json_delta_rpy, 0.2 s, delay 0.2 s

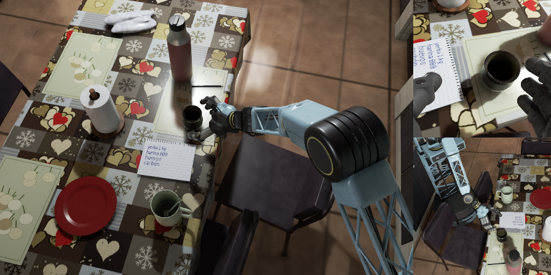R 958 23 157, 66 35 -67, 51 -86 4, 112, tips 0 -69 176, 30 66 178, 0 66 178, -30 66 178. Camera 365 343 1281, 41 -24 -88, -51 -86 0

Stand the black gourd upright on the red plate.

{"arm": {"position": {"x": 8.4, "y": -8.9, "z": -15.7}, "rotation": {"roll": 1.0, "pitch": -0.9, "yaw": -0.6}}}
